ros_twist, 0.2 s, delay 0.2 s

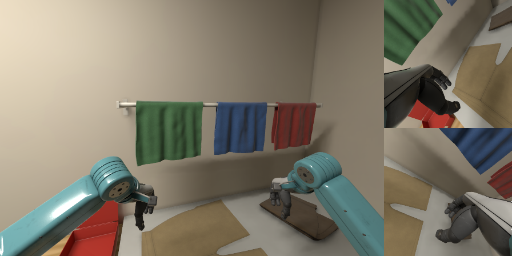R 596 -334 1103, 8 -2 -100, 98 -17 8, 45, tips 15 17 124, 21 77 125, 4 77 125. L 592 96 1102, 9 -1 -100, -98 17 -9, 45, tips 15 -17 124, 21 -77 125, 4 -77 125. Base. Head -5 8. Camera 156 -8 1435, 99 -9 -14, -9 -100 0

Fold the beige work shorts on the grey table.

right_twist: {linear: {x: 0.003, y: 0.000, z: -0.038}, angular: {x: 0.00, y: 0.00, z: 0.00}}
right_gripper: {position: 0.045}
right_thumb: {thumb_x: 0.000, thumb_y: 0.000, thumb_z: 0.000}
right_index: {index_x: 0.000, index_y: 0.000, index_z: 0.000}
right_middle: {middle_x: 0.000, middle_y: 0.000, middle_z: 0.000}
left_twist: {linear: {x: 0.000, y: 0.001, z: -0.036}, angular: {x: 0.00, y: 0.00, z: 0.00}}
left_gripper: {position: 0.045}
left_thumb: {thumb_x: 0.000, thumb_y: 0.000, thumb_z: 0.000}
left_index: {index_x: 0.000, index_y: 0.000, index_z: 0.000}
left_middle: {middle_x: 0.000, middle_y: 0.000, middle_z: 0.000}
cmd_vel: {linear: {x: 0.000, y: 0.000}, angular: {z: 0.00}}
head: {pan: 0.00, tilt: 0.00}
